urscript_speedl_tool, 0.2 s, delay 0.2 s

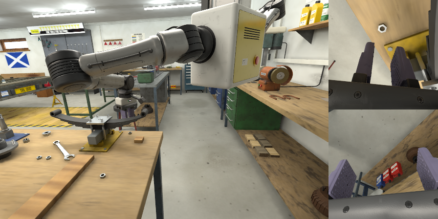R 381 47 1228, 0 100 0, 72 0 69, 94. L -197 283 798, -1 100 0, -66 0 -75, 28. Base. Camera 383, -1 30 95, 100 4 0

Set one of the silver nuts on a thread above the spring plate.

speedl(in_tool([0.000, 0.000, 0.000, 0.00, 0.00, 0.00]), a=5) # right
rq_move(0) # right
speedl(in_tool([-0.002, -0.002, 0.046, -0.02, -0.01, -0.02]), a=5) # left
rq_move(178) # left
set_base([0.000, 0.000, 0.00])
